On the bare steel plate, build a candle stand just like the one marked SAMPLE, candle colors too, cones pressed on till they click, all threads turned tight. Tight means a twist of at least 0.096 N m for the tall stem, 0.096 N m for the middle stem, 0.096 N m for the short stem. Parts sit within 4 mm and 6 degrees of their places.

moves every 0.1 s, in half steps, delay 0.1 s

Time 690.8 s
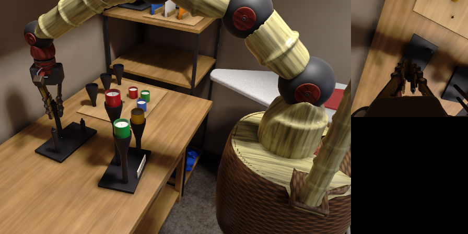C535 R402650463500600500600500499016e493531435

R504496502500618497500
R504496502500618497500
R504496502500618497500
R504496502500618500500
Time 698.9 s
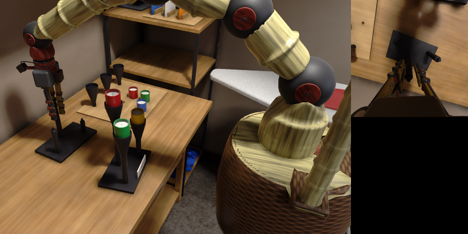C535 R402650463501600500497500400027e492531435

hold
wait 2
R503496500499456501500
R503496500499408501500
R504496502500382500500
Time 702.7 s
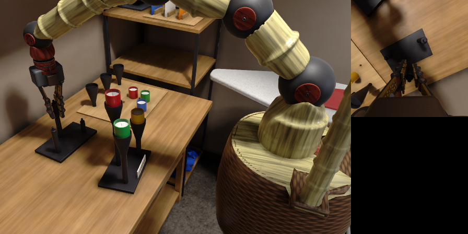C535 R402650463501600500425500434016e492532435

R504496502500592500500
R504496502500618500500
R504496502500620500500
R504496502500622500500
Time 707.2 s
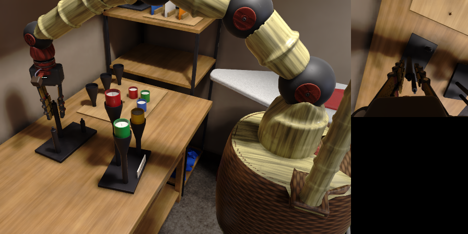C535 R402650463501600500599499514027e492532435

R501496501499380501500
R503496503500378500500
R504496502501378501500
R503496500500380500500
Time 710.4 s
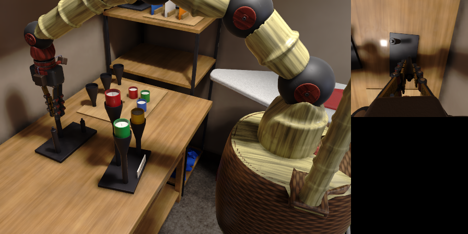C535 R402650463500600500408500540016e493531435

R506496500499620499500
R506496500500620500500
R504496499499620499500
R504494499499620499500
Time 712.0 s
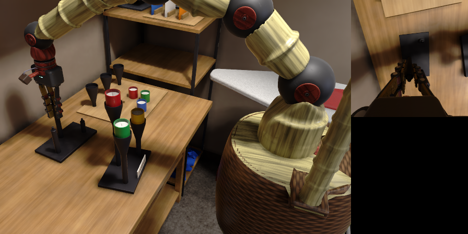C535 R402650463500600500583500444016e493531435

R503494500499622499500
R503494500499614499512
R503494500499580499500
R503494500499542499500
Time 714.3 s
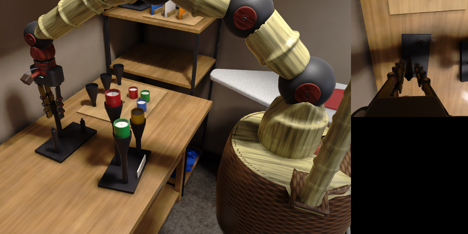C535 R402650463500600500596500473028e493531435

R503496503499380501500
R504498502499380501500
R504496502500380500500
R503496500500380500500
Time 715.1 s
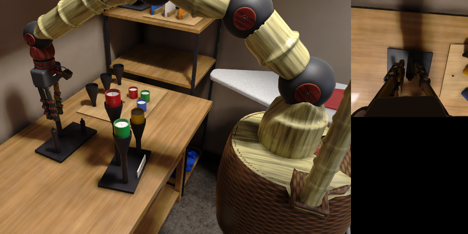C535 R402650463501600500518500598028e492532435

R504496502500380500500
R501496501501380501500
R503498500501380501500
R503496500499382501500
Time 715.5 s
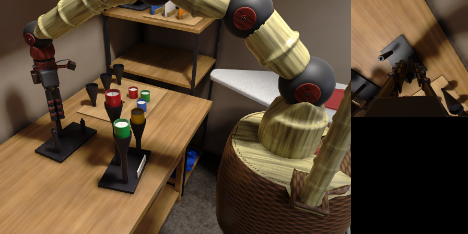C535 R402650463501600500440500580028e492532435

R504496502500382500500
R503496503500380500500
R503498500500386500479
R503496500499420501500
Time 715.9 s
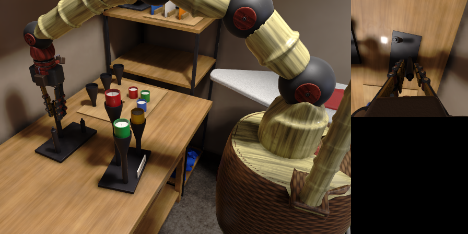C535 R402650463501600500401501510028e492532435

R503496500499458501500
hold
hold
hold
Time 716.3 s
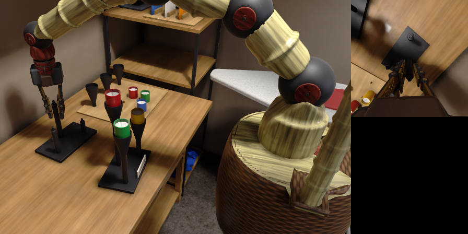C535 R402650463501600499404500472020e492532435

hold
hold
hold
R504496502500544500500
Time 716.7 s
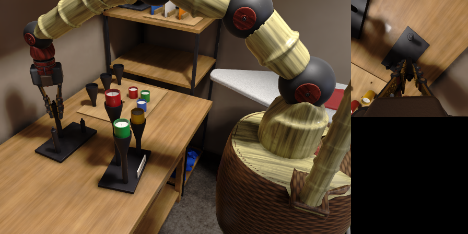C535 R402650463501600499404500472016e492532435

R504496502500588500500
R504496502500614500500
R504496502501616499500
R504496502501616499500
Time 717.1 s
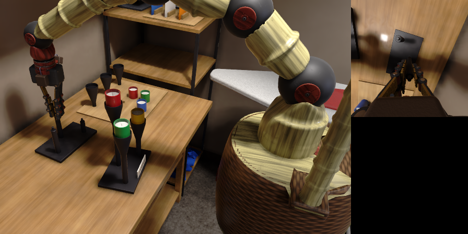C535 R402650463500600499402500520016e493531435

R506496500499616499500
R506496500499618499500
R506496500499618499500
R506496500499616499500
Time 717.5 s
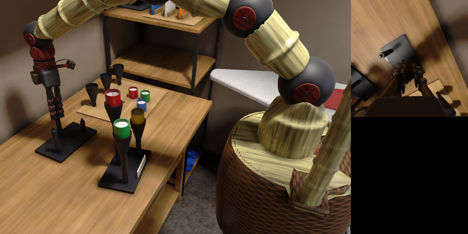C535 R402650463500600500447500585016e493531435

R507496499499616499500
R507496499499616499500
R507496499499616499500
R507496499499616499500
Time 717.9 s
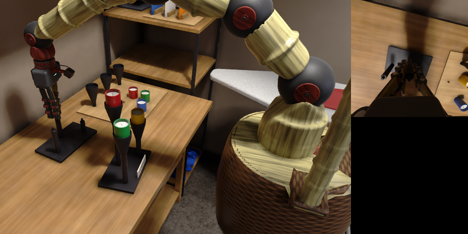C535 R402650463500600500524500597016e493531435

R506496497499616499500
R506496497499618499500
R506496497499618499500
R506496497499616499500
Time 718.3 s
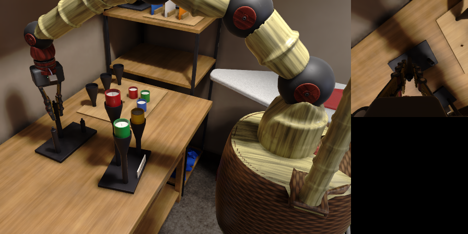C535 R402650463500600500587500550016e493531435

R503496497499616499500
R503496497499618499500
R503496500499618499500
R504496499500618500500
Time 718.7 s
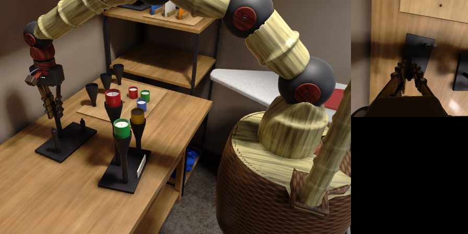C535 R402650463501600500596500472016e492532435

R504496499500612500500
R504496499500580500500
R503496500499542501500
hold
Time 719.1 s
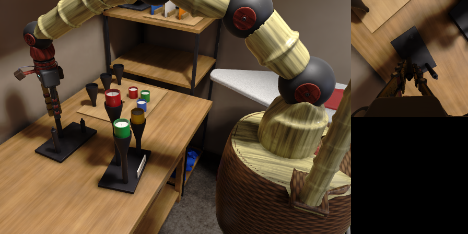C535 R402650463501600500555500416016e492531435

R503496500500506500500
hold
hold
R503496500499502499520
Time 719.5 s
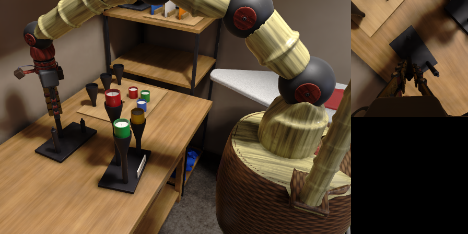C535 R402650463500600500549500413015e492531435

hold
hold
hold
hold
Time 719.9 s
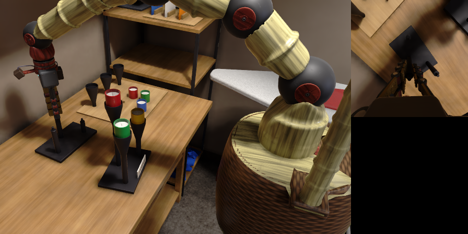C535 R402650463501600500549500413015e492532435

R504496502
R504496502
hold
hold
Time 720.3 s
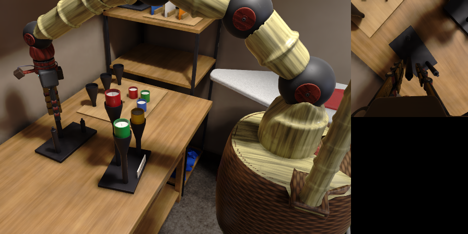C535 R402650463501600500549499413036e492532435

hold
R503486500
R503470500
R503442500
R504422502
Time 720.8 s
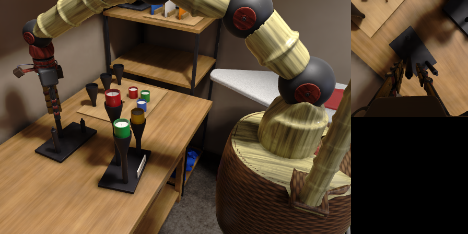C535 R402648463501600500549499413036e493531435

R504406507500498503500
R506408519500496500538
R515430546500490500500
R523460577499486499500
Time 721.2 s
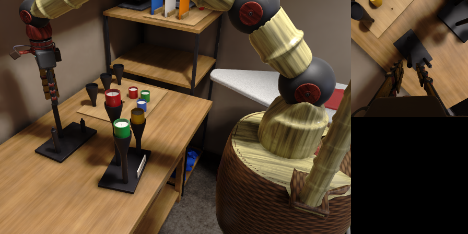C535 R403629465500600500550500414036e498521435

R531490607499480499500
R536506624500476500500
R540520629500474500500
R539526627501474501500
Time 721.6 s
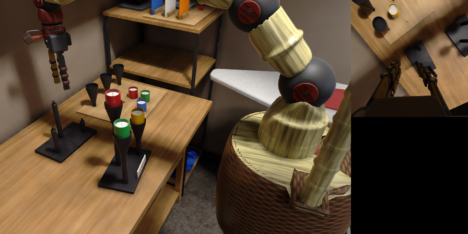C535 R408628483501600499560499420054e500523444

R538536623501474501500
R537542619501476501500
R532546602501478499500
R524544582503482500500
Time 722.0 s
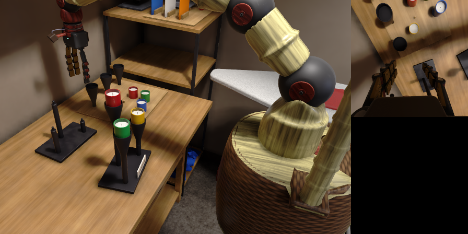C535 R416636510500600499575499434074e502533460

R518540552503488500500
R512532530501494501500
R508522512
R504514504
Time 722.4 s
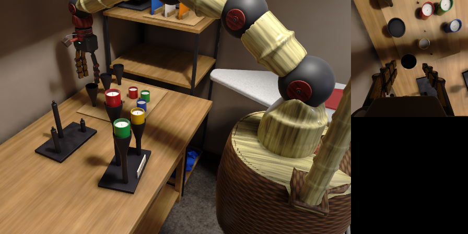C535 R419644521501600499580499440074e502539464

hold
R503500497
R502496496
hold
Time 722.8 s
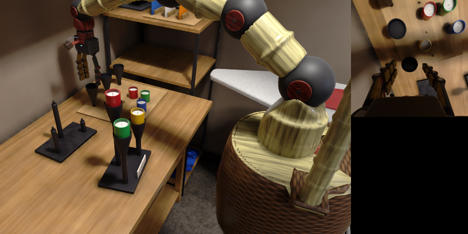C535 R420646522500600499580499440074e502540465

hold
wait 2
R500496494
R502496493
hold
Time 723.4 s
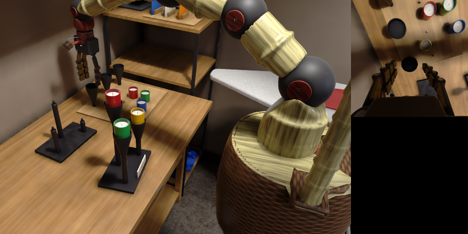C535 R420646521500600499580499440074e501540465

hold
hold
R501508499
R503518500
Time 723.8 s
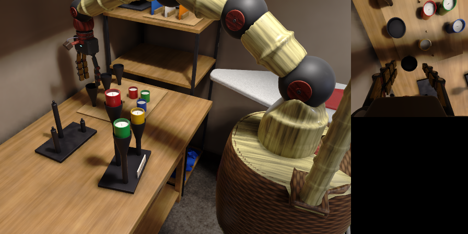C535 R420646521500600499580499440074e501540465

R504528499
R501524499500498500466
R503520497
R501514499
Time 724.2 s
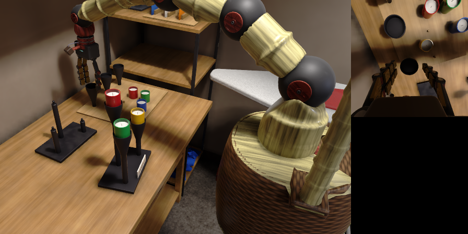C535 R420653521501600499580499440074e500544466

R503506497
hold
hold
hold
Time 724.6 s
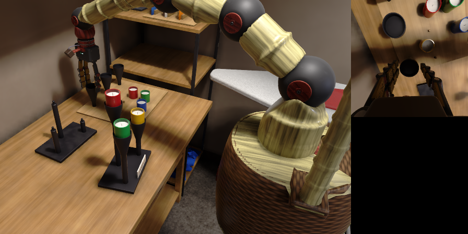C535 R420654521501600499580499440059e500544466

hold
hold
hold
R501486499
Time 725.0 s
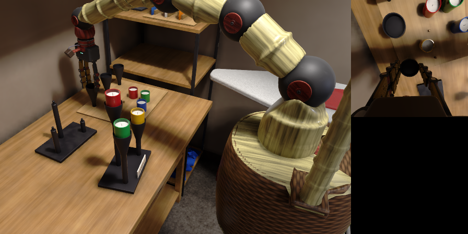C535 R420654521501600499580499440051e500544466

R502472496
R502446490
R502428479501496501500
R503416451501488501500
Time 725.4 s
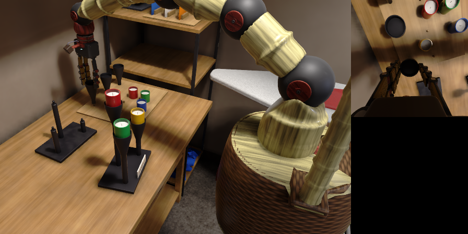C535 R420648520500600499580499440051e501541465

R506418418500480500500
R507428390500474497500
R507440379500470497500
R506454371499468499500
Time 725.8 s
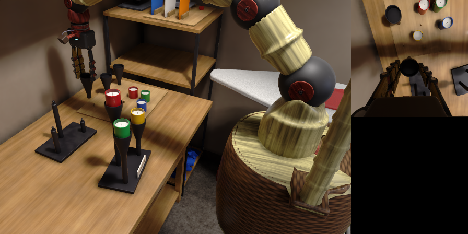C535 R420633504500600500588500453051e505525456

R506466374497468500500
R507482387499472499500
R506494407499476499500
R504510434499482499500
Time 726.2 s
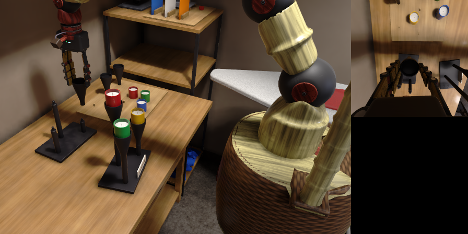C535 R421628478500600501596500474051e508512440

R503518459497488500500
R505520482
R505512493
R504504499
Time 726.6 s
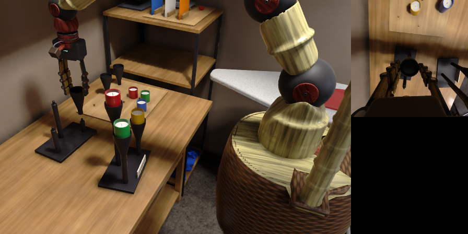C535 R421632473501600500598499479051e508512438

hold
hold
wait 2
Re483506505
R503496503
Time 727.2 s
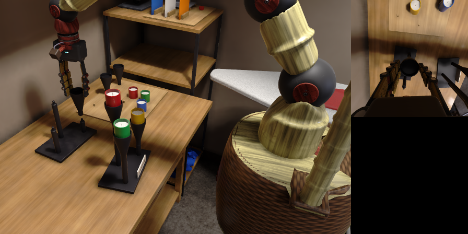C535 R421632472500600500598500479051e507512438

hold
R503496503
hold
hold
hold
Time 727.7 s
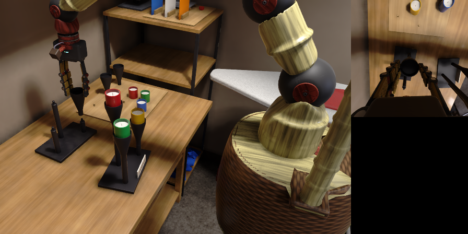C535 R421632473500600500598500479051e507512438

R501502501
R501510501
R504516502
R504516502
R504516499
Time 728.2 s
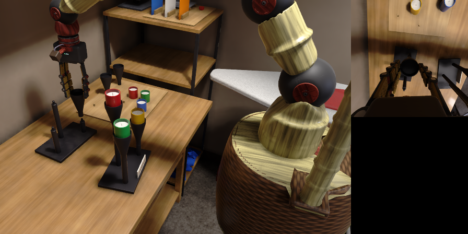C535 R421634473500600500598500479051e506513439

R503516500
R503516500
R503512500
R503508500
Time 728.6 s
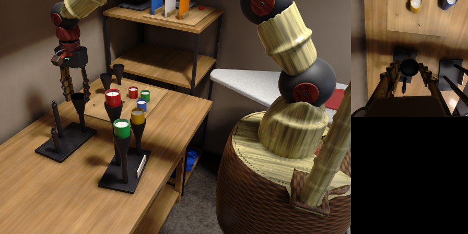C535 R421638473501600499598499479051e505515439

R503504500
hold
hold
R503508500
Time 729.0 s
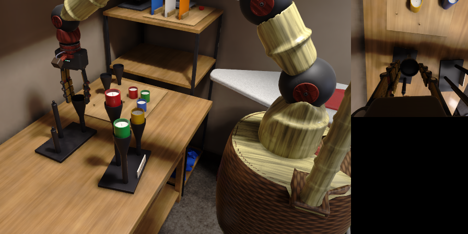C535 R421639473501600499598499479051e505515439

R506514500
R506520500
R507524499
R507526499
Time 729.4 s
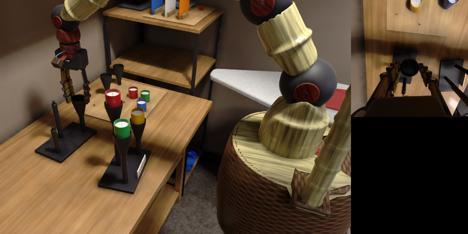C535 R421639473500600499598500479051e505516439

R506526500
R507526499
hold
hold
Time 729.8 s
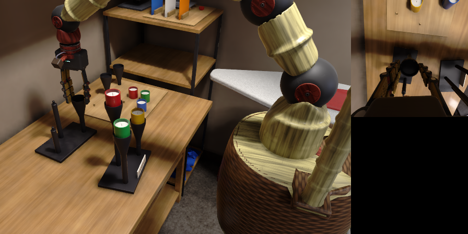C535 R421640473500600500598500479051e504516440

R507516499
R506506500500502500500
R506498500
R506492500500504500500
R503490500
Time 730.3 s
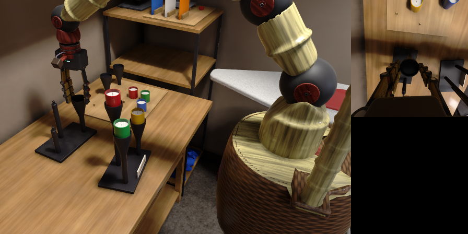C535 R421640473500600499598500479051e505516439

hold
hold
R503490500500504500523
hold
hold
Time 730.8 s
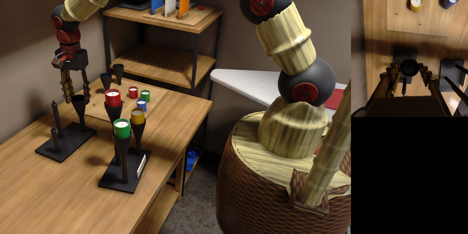C535 R421640473500600500598500479051e505515439

hold
hold
R506500500
hold
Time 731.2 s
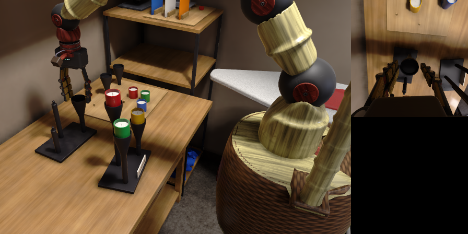C535 R421638473500600500597500477068e505515439

hold
hold
hold
R503484500
R503470503500498500500
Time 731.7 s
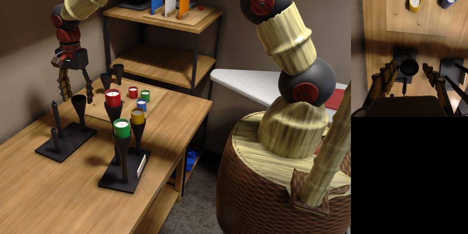C535 R421639473500600500597500477074e505515439

R505454523503490500500
R511450547503480500500
R514460585506464500500
R520478615507450499500
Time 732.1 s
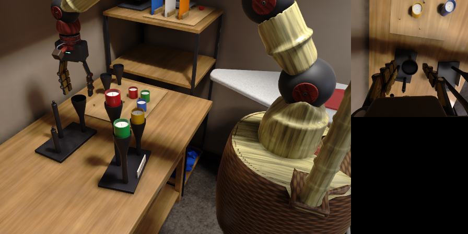C535 R421632477500600501599500484074e507512440

R522498635508440500500
R522508641510436502500
R522514641511436503500
R522520638511436503500
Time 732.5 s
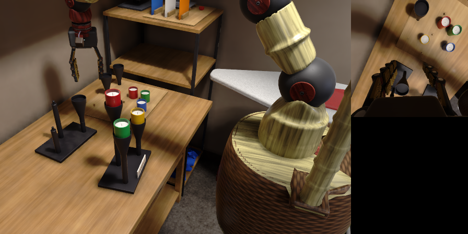C535 R425630502499600505598500522074e509515450

R520526637511436506500
R518532631510438507500
R515534617508446506500
R511536594507456505500
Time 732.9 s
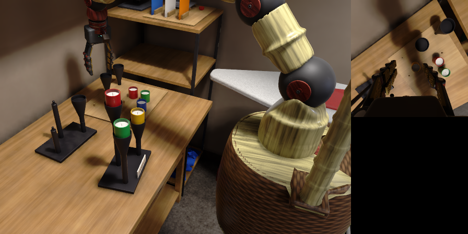C535 R429636529492599509579500562074e512523464

R506534565505468506500
R501530540504480504500
R501522518503490503500
R500514506
